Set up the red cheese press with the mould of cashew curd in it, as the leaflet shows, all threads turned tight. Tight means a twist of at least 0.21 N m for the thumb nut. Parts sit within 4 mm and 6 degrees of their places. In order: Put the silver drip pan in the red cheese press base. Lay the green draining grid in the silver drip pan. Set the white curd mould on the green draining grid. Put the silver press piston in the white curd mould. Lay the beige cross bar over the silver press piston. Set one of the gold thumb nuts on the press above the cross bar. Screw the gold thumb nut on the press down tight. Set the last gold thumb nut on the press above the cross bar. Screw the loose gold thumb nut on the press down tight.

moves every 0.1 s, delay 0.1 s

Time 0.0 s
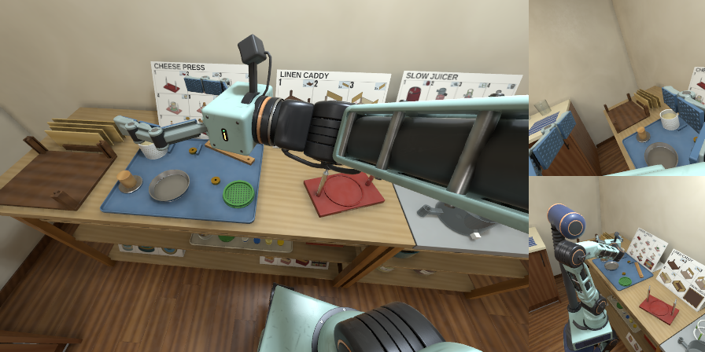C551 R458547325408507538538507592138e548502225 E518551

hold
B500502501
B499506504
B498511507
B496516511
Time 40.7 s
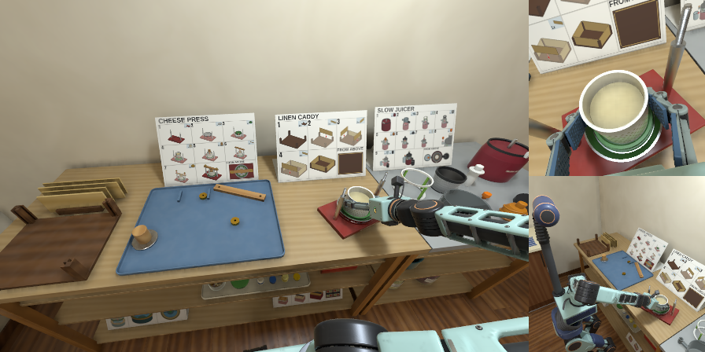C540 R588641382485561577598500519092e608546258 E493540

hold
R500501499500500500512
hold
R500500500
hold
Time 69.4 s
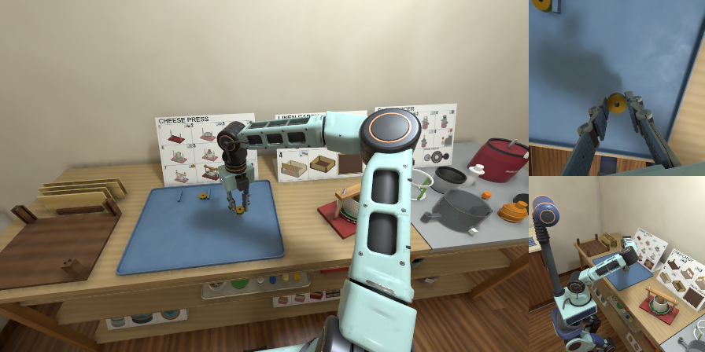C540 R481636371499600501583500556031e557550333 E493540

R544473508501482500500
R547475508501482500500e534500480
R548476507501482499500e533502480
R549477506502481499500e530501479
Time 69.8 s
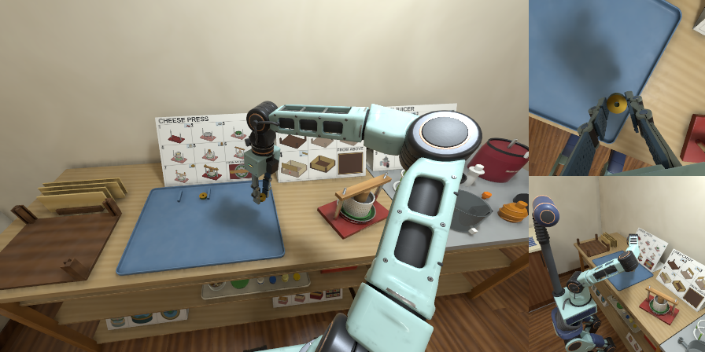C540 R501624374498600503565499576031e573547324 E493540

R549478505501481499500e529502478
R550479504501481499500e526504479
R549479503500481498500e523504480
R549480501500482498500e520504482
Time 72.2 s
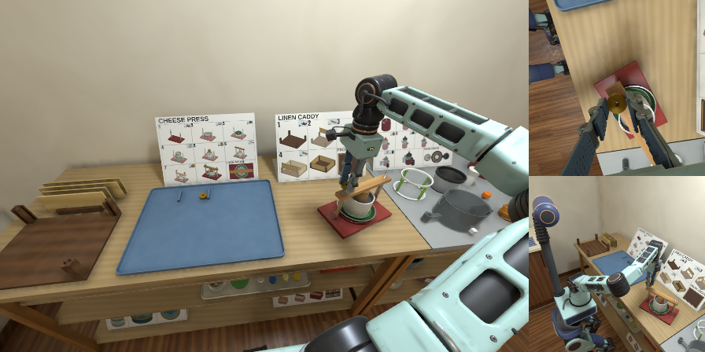C540 R566610371503600498480502598031e603554296 E493540

R500509500
R500509500
R500508500
R500505500
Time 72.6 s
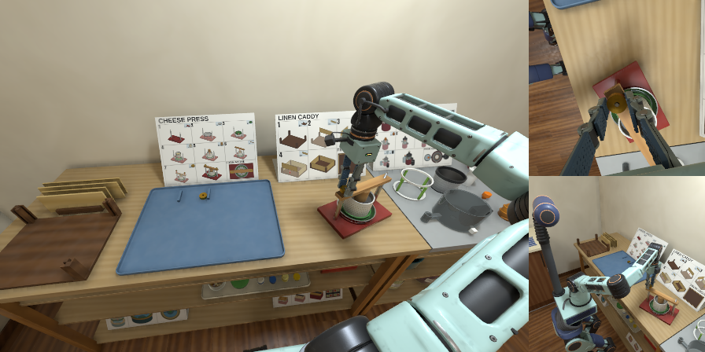C540 R566614372503600498480502598031e604555296 E493540

hold
hold
R500503500500522500500
R500503500501545499500e495488496
R500502500501554499500
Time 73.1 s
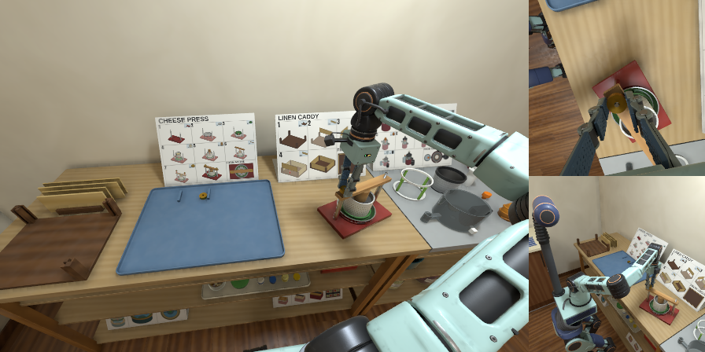C540 R566614372503600499493502600031e604554295 E493540

R500502500501555500500
R500502500501555500500
R500502500501555499500e489481496
R500501500500554499500
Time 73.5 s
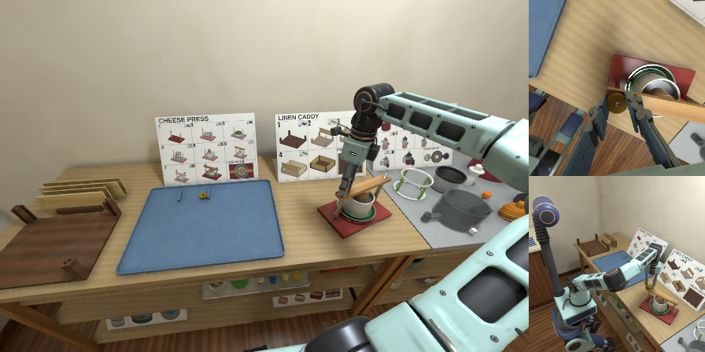C540 R566614372502600499568499573031e600546293 E493540

R500501500501554499500
R500501500501554499500
R500501500501554499500e484480497
R500501500500554499500
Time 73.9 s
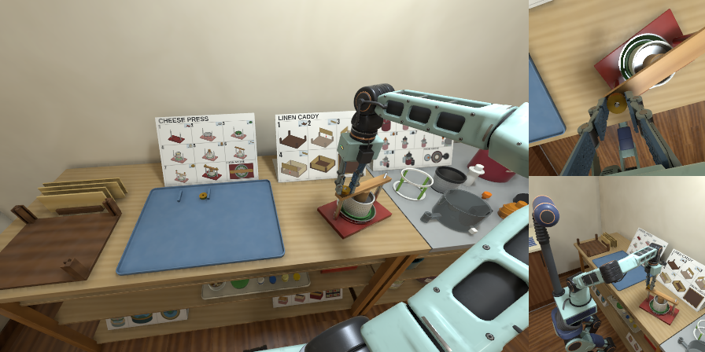C540 R566614372502600499600498500031e594537290 E493540

R500501500501554499500
R500501500501553498500e480482499
R500501500500554498500
R500501500500554499500
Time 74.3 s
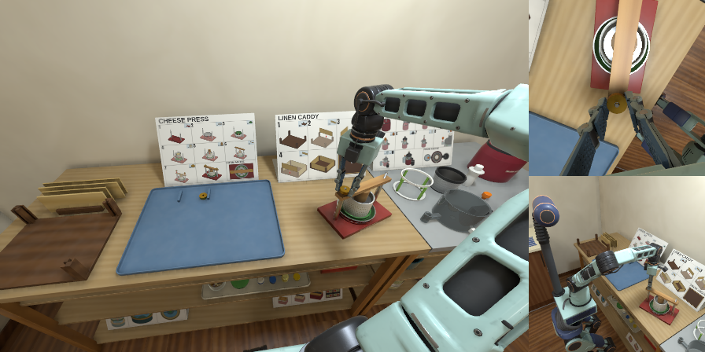C540 R566614372502600499568498427031e587529289 E493540

R500501500501554499500
R500501500501553499500e481487501
R500501501501554499500
R500501501501553499500
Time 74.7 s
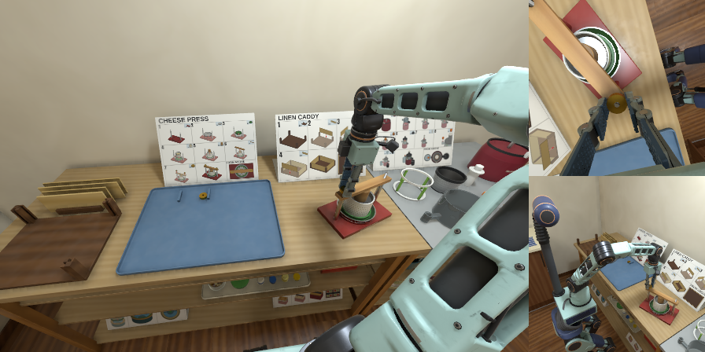C540 R566614371503600499492499400031e578523289 E493540

R500501501501550499500
R500501501501531499500
hold
hold
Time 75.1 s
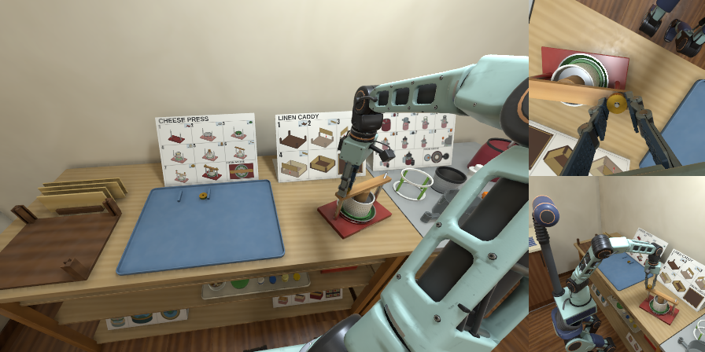C540 R566614371503600498432500427031e570519290 E493540

R500501501500500500500
hold
hold
R500501501500498499511
R500501501500493500500
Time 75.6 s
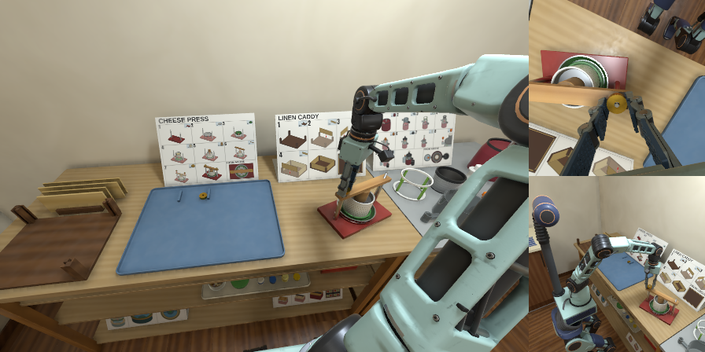C540 R566614371503600498431500428031e570519290 E493540

R500500500500475500500e512505498
R500499499500456500500
R500499499499449501500
R500500500498448501500
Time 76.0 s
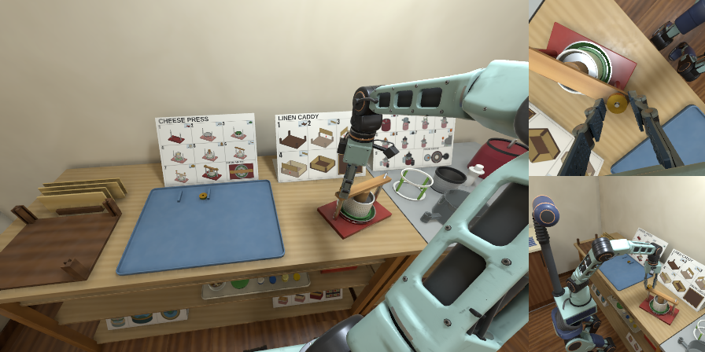C540 R566615371503600499471500404042e574520289 E493540

R501500500499448501500e521514500
R500500500499448501500
R500500499499448500500
R500500500499447500500e520517500
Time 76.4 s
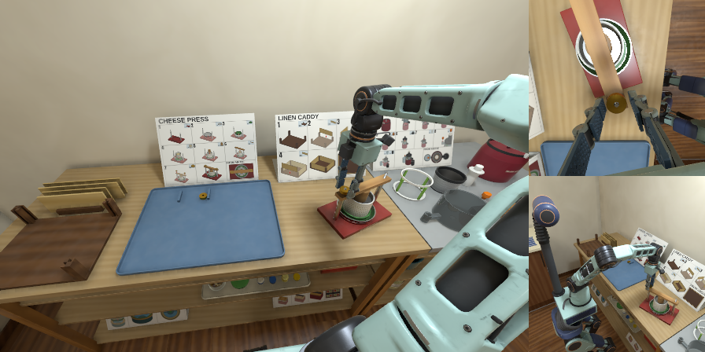C540 R566615371503600498548497412042e583526289 E493540

R500500499499447501500
R501500500499448501500
R500500500499448501500
R499501500499448501500e518521504
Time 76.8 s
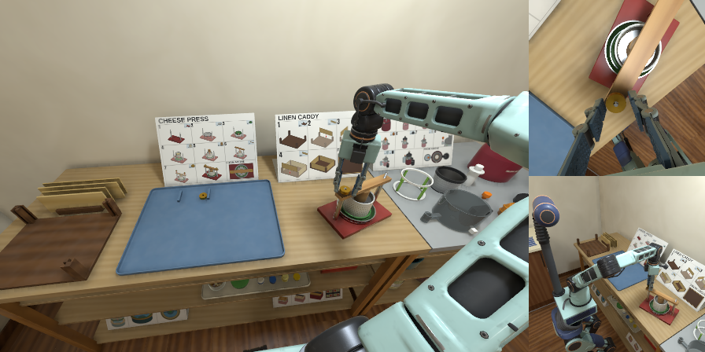C540 R566614371503600498596497474042e591534290 E493540

R500501500499447500500
R500500500499447500500
R500500500499448501500e513521505
R500501500499448501500
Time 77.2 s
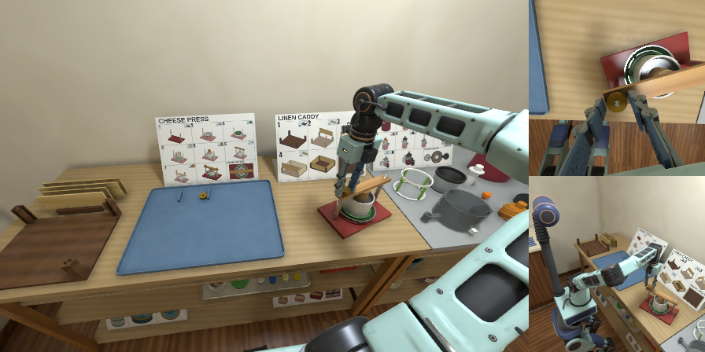C540 R566614371503600498586498552042e598542291 E493540

R501501500499448500500
R500500500499447500500e510520506
R499500500499448501500
R500501500499448501500
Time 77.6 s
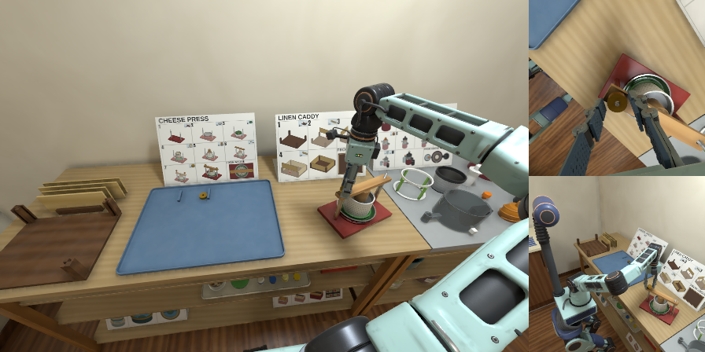C540 R566614371503600499522501597042e603551294 E493540

R500500500499447500500
R500500500499447500500e506518507
R499500500499447501500e503508503
R500501500499447501500
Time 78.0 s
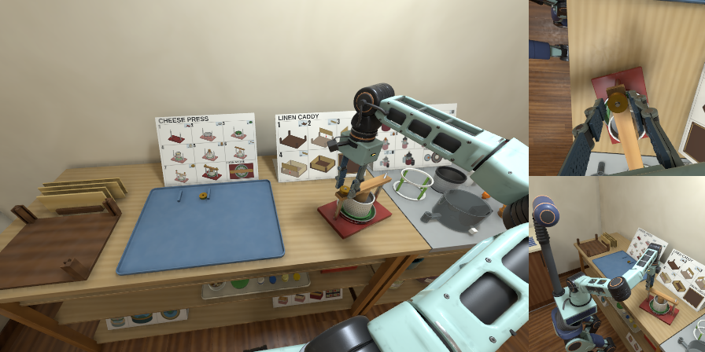C540 R566614371503600499445503584042e606559296 E493540

R500500499499448500500e498496499
R500501500499450500482
R500499500499464500500
R500500500499484501500
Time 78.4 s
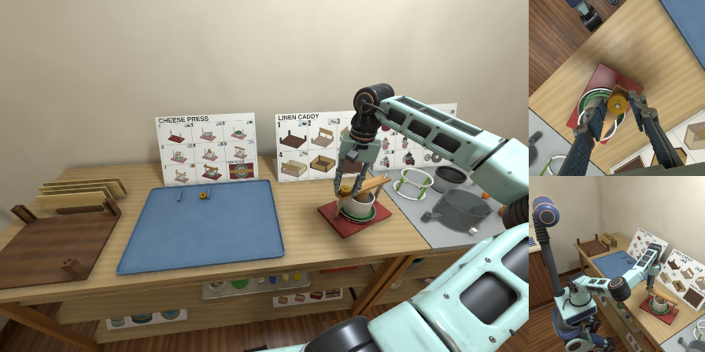C540 R566614371503600499403503524037e606559296 E493540

R500500500500515500500
R500500500501541499500
R501500500501553499500
R501500500501555499500
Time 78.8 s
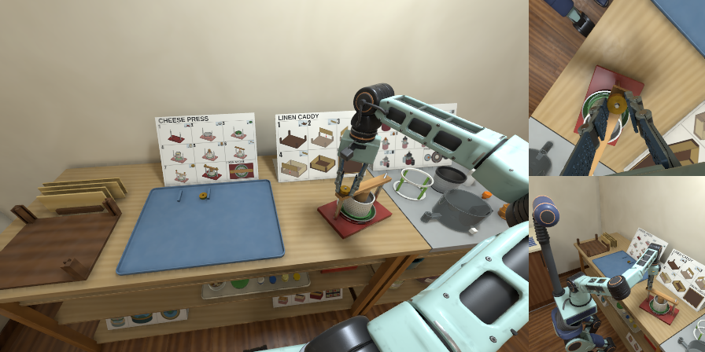C540 R566614371503600498416503554030e605557296 E493540

R501500500501555499490
R501500500501555499500
R501500499501554499500e490481495
R501500499501555498500
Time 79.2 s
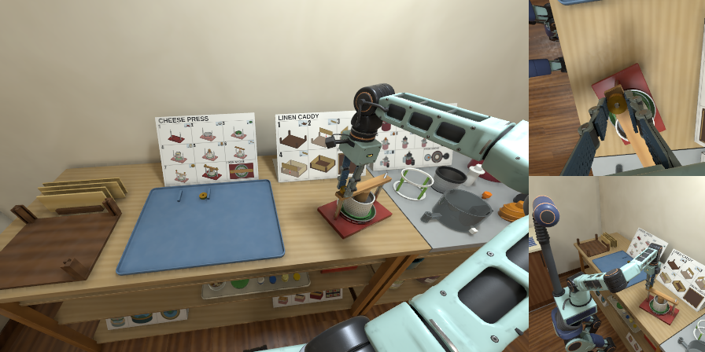C540 R566614371502600498483502599030e601548293 E493540

R502499499501555498500
R502499499501555499500
R502499499501555499500
R501499498501555498500e484480496
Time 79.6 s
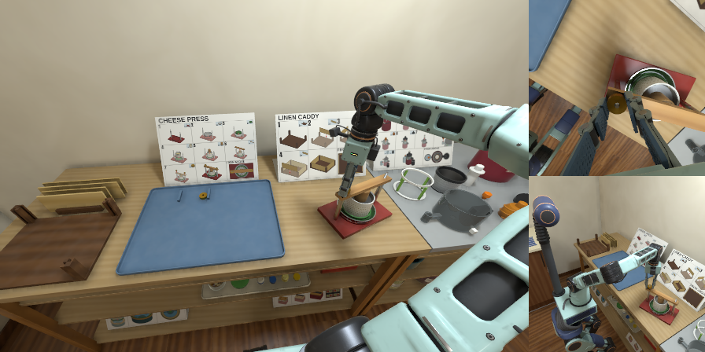C540 R566614371502600498562500578030e596539291 E493540

R501499498501555498500
R501499498500554498500
R501499498500554498500
R501499498500555498500
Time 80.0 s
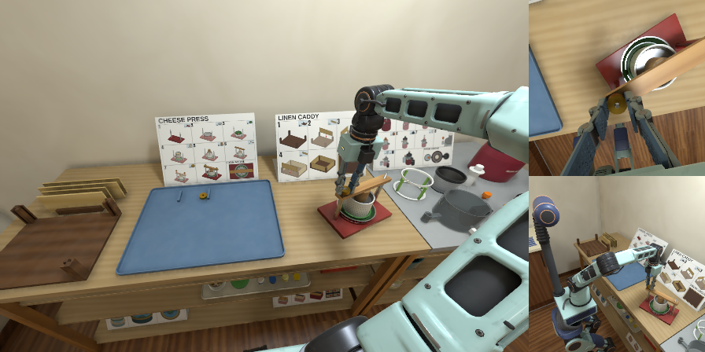C540 R566615372502600499600499507030e589531289 E493540

R500499498500555498500
R500499498500555498500
R500499498500554498500e479486501
R500499499500554498500
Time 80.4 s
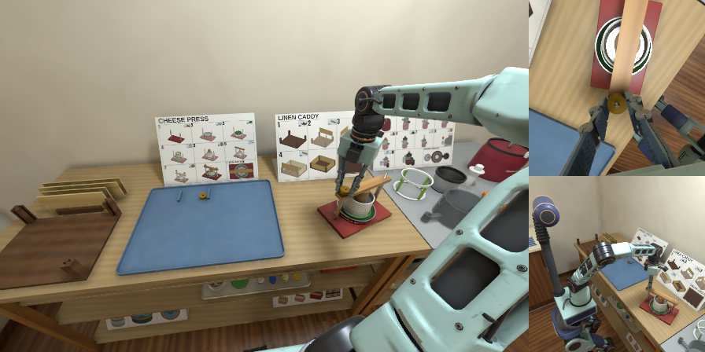C540 R566615371502600499572498430030e579523288 E493540

R500500499500554499500
R500500499500555499500
R499500499500555499500e482492502
R499500499501554498500e491496501
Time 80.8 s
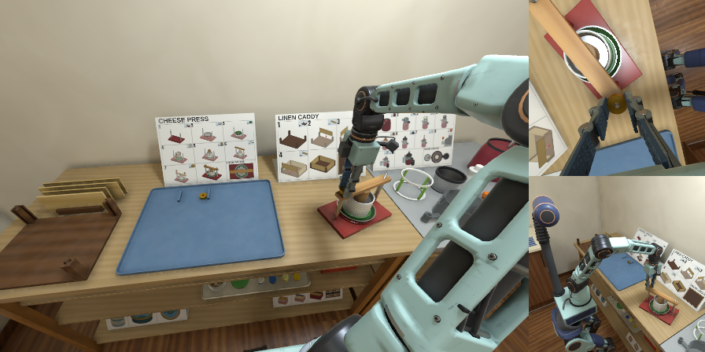C540 R566615371502600498496499400030e570519289 E493540

R500500500501555498500e498499500
R500500500501554499500e497498500
R500500500502555499500
R500500500502551499500
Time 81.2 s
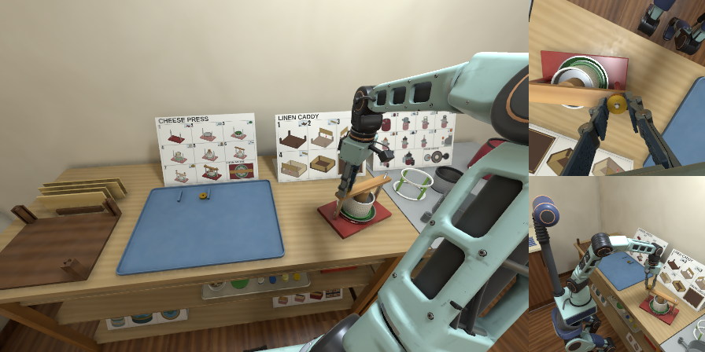C540 R566615371502600498424500435030e568518290 E493540

R500500500501532499500
hold
hold
hold
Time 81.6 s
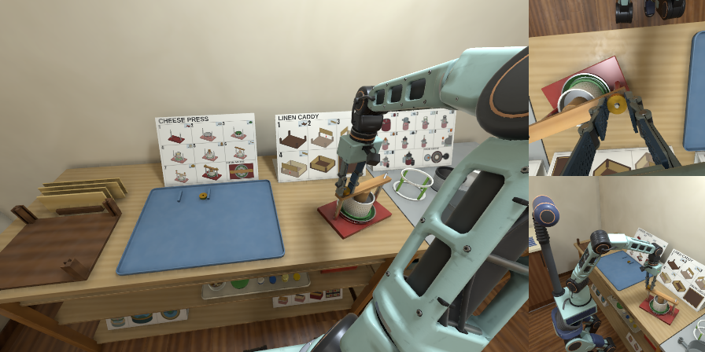C540 R566615371502600498405501469030e564516290 E493540

R500500500500498499512
R500500500500493499500
R500500500500476499500e508503498
R500500500500457500500
